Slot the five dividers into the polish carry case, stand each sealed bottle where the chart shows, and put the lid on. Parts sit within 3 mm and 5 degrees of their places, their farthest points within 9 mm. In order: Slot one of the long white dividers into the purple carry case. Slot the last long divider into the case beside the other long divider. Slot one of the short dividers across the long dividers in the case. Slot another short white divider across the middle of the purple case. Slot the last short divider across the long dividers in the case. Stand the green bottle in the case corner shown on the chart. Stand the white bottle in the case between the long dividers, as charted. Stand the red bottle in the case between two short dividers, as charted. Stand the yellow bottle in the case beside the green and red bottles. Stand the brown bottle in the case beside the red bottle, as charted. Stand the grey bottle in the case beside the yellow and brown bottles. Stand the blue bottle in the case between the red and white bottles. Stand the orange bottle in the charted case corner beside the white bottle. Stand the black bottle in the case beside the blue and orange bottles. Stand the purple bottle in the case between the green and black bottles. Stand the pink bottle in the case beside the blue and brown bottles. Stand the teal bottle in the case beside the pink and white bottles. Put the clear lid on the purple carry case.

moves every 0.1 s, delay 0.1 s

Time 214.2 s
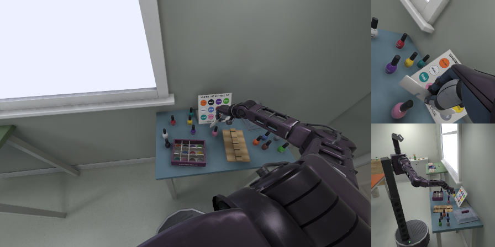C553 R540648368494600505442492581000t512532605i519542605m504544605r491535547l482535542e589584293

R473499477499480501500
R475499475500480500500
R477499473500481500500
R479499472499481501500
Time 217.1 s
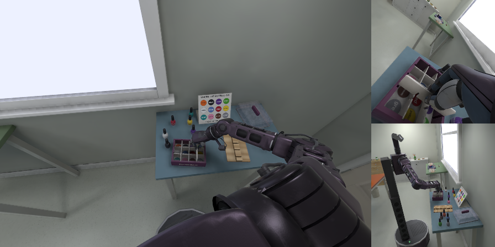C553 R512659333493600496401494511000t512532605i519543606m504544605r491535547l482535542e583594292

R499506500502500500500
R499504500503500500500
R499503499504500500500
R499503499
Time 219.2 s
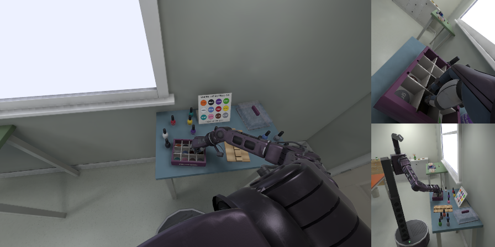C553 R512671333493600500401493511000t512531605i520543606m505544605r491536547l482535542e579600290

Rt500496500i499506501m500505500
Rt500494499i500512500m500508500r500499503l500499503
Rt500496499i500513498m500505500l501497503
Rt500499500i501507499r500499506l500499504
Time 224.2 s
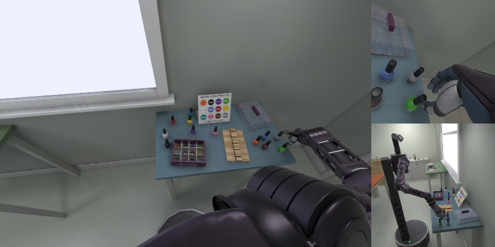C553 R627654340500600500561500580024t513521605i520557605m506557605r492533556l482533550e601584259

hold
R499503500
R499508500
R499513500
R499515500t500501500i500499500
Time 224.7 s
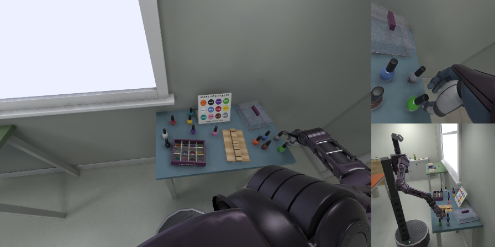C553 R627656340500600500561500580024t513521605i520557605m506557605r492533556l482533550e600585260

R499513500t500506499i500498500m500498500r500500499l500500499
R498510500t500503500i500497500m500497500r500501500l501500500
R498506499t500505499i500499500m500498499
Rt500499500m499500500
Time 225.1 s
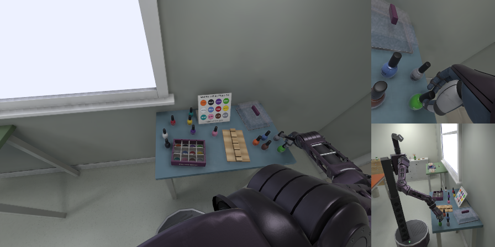C553 R627661340500600500561500580018t513524604i520555605m506555605r492534555l482533550e598588261

Rt500499500i500499500m499500500
R499499500t499503500i500496500m500496500
hold
Rt500504500i500496500m500496500
Rt501503499m500499499
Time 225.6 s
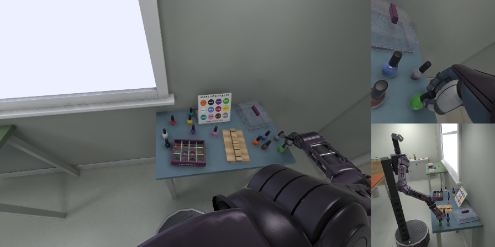C553 R627661340500600500561500580013t512527604i520552605m505552605r492534556l483533550e598589261

Rt501507498i500497499m500497499r500500497l500500498
Rm500498499
R499498500t500507498i499496499m500496499l500500498
R499492500t500507498i499496499r500500498l500500498e504493501
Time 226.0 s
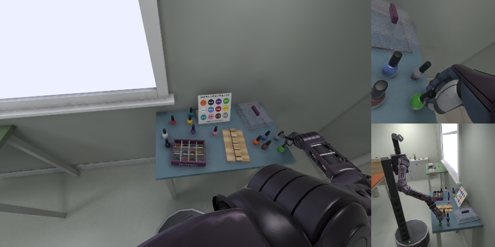C553 R627661340500600500561500580011t513528604i520551605m505552605r492534554l482533549e598589261

R498485500r500500498
R495475502500498501500t501508498r500500498l501500498
R490467504500495501500i499496499r500500498
R479462509500491500500r500500498l500500498e505490492
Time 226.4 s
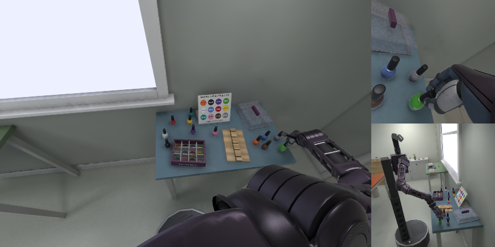C553 R627656340500600500560500580010t513528604i520551605m505551605r492534551l482533547e600585260

R468462513500487500500t501509497i499495498m500495498r500500498e500501493
R457468517500485500500t501510497i499494498r500500498l500500498e499503500
R450478518500484500500r500501498l500501498
R444486518500483500500
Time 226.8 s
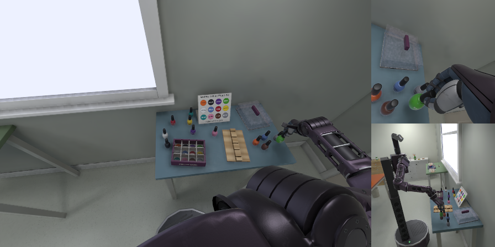C553 R618642344500600500548500588010t513529604i519551605m505551605r492534549l482533545e602583258

R442491516500483500500
R441493514500484500500
R441494511500484500500r499501499l500501500
R440494507500483501500e499494520
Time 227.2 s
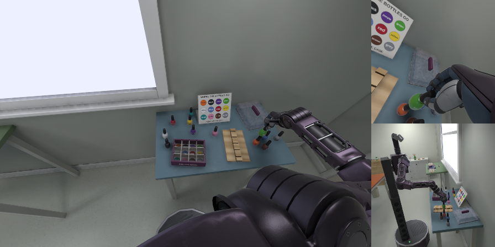C553 R592637351501600500524500597010t513529604i519551605m505551605r492535548l482534543e602582263

R440494504500483501500e499492521
R440494502500484501500e498493522
R440494499500484501500e497494524
R440494496500483500500
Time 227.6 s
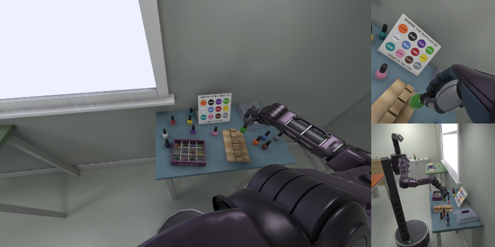C553 R568635353500600500501500600010t513529604i519551605m505551605r491536547l482535543e601580272

R440494493500483500500
R441494490500484501500
R441495488499484501500
R443497485500484501500
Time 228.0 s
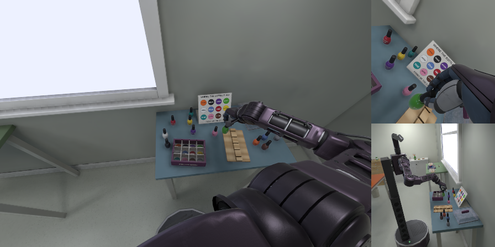C553 R544632350501600500477500597009t513529604i519551605m505551605r491536547l482535543e598578282

R446500484500484501500
R455506485500488501500
R466512488500492500500
R479516492500495500500
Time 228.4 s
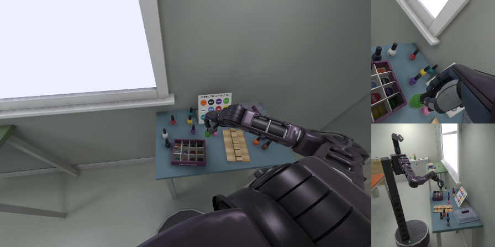C553 R523632344500600500458500591010t513529604i519551605m505551605r491536547l482535543e591586289

R490515496
R497509498
hold
hold
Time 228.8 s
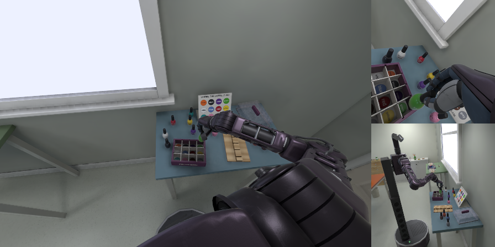C553 R518638342500600500454500589010t513529604i519551605m505551605r491536547l482535543e587592288

hold
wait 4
R500506499
R499514500501500500500
R499523500502500500500t500510497i500495498m499495498r500501500
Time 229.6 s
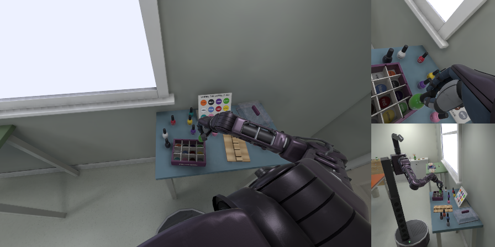C553 R518639342500600500454500589010t513529604i519551605m505551605r491536547l482535543e587592288

R499527500502500501500
R499530499
R499530499501500500500
R499526499
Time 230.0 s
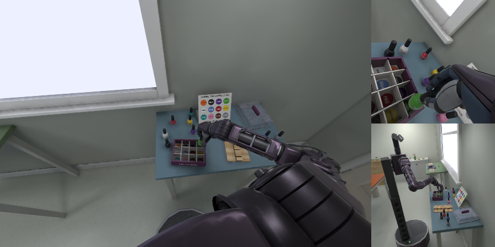C553 R518648342499600502454498589009t512529604i520550605m505551605r491536547l482535543e585598284

R499521500
R499515500
R500509499
R500504499
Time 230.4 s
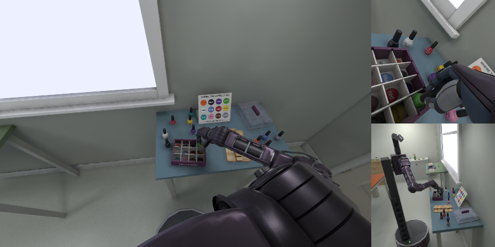C553 R518658342499600503454497589009t512529604i520550605m504551605r491536547l482535543e582602282

hold
hold
Rt500505499i499498500m500497499
Rt500499500i500499500m500499500
Rt500498500i500502500m500502500
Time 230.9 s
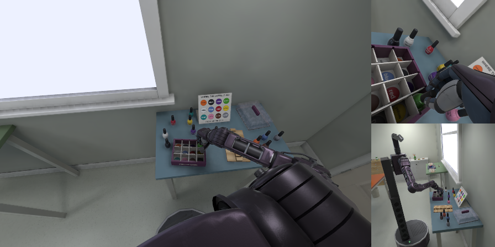C553 R518660342499600503454497589010t512529604i520551605m504551605r491536547l482535543e582603281

Rt500496500i500504500m500504500
hold
Rt500498500i500502500
Rt500499500i500501500r500500501l500500501
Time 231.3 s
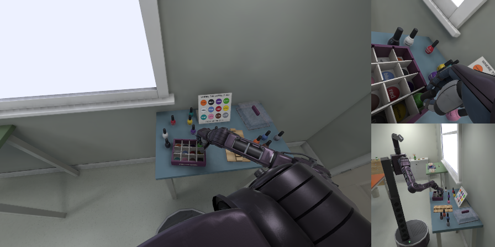C553 R518660342499600503454497589017t512525604i520554605m504555605r491536547l482535543e582603281

Rt500499500i500501500r500500503l501498504
R498496500t501497500i500503500m501502500r500499504l500499503
R499489500t501497500r500498506l501498504
R493484503m501502500l500499503
R482483506500498500500m500501500
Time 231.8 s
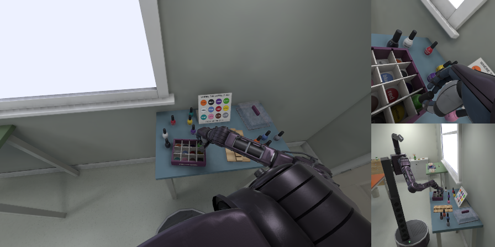C553 R518657342499600503454497589022t513522604i520557605m505557605r491535553l482533547e583602282

R468487511499496500500t500499500r500500502
R456494516499495500500l501500501
R448499520499495499500
R444500521499494499500
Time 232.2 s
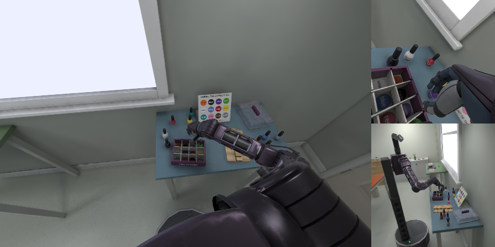C553 R504653347499600502449498586023t513521604i520557605m505557605r491534555l482533549e574605288

R444500520499494500500
R446500519499494500500
R451500518500495500500
R458499515500496500500
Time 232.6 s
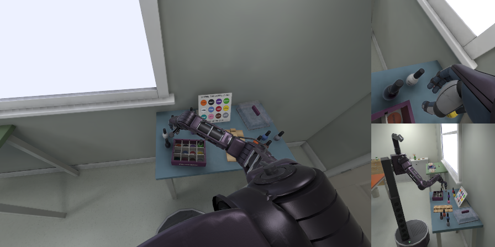C553 R484654355500600500443500582024t513521604i520557605m505557605r491534555l482533550e554610298

R468499511500497501500
R477499507500498501500
R487500504
R494500501
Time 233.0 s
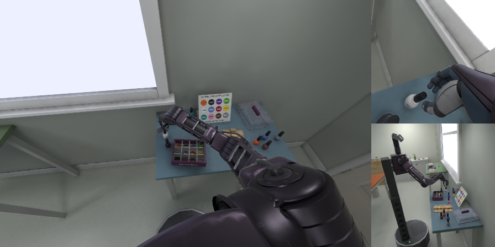C553 R469654360500600499439501579024t513521604i520557605m505557605r491534555l482533550e540610304

hold
hold
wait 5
R500503498
R500508498
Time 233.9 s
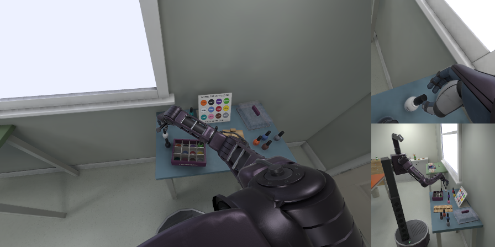C553 R469654361500600500439500579024t513521604i520557605m505557605r491534555l482533550e538610304

R500512498
R500514499t500501500i500499500
R500513499t500504500i499498500m500498500
R500510499t500503500i500497500m500497500
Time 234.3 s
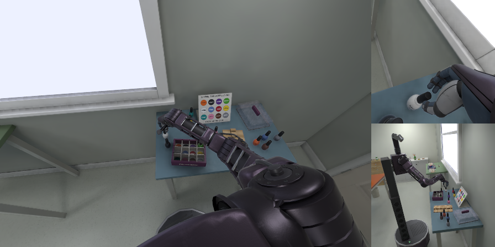C553 R469658360500600499439500579023t513521604i520557605m505557605r491534555l482533550e538611303

R500505499t500503500i500498500
R500502499t500499500i500501500m501500500
Rt500503499i500498499m500498499
Rt500503500i500496500m500495500
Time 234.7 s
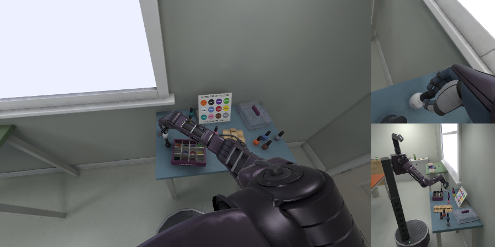C553 R469661360500600499439500579018t513525604i520555605m505555605r491534555l482533550e537611302

Rm500496500
Rt500502501m500497501
Rt499500500i500501500m500500499
Rt500505498i499499499m500498498r500500499l500500499
R499500499t501508497i499497499m500496498r500500497l500500498
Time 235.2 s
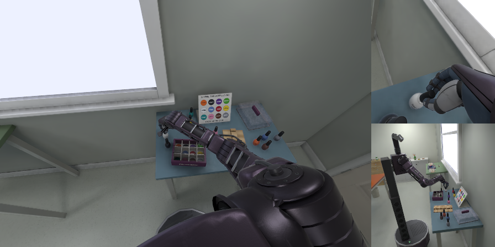C553 R469661360500600500439500579012t513527605i520552605m506551605r491534555l482533550e537611302

R499499499t501504499i500498500m500498500
R499493499i500498499l501500498
R500486498t500504499i500497499m499498499r500500498l501501498
R501477497500498499500t500506499i499496499m499496499r500500498
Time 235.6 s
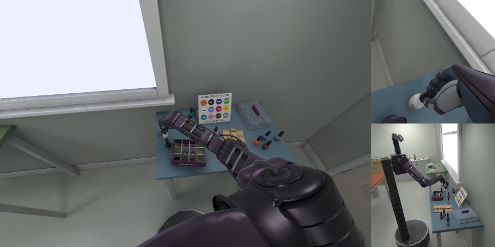C553 R469661360500600499439500579011t513528604i520552605m506551605r491534553l482533548e537611302

R504469494500495499500t500507498r500500498l500500498
R509463486500492500500t500508498i499496499m500496499r500500498l500500498
R515460478500489500500t501509497i499495498m500496498r500500498
R520463469500488500500r500501498l500501498e538487501
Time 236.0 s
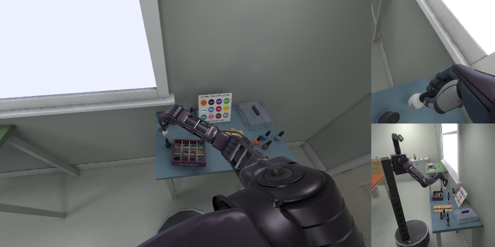C553 R471649358500600500434500575010t513528604i520551605m505550605r492534550l482533545e543609304

R524467463500488500500t501510497i499494499m500495498r500501498
R526473461499488500500
R526480461499489500500t500510497r500501499l500501499
R522494467499490500500
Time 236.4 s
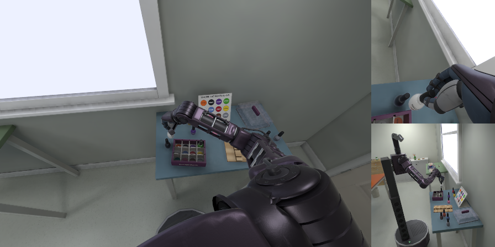C553 R479637346500600501424500565009t513529604i519551605m505550605r492535548l482534543e559604303

R516507474499492500500
R509514485499495500500t500508497i500495498m500496498r500501499
R503514493t500508498
R500509498t500507498i500496498
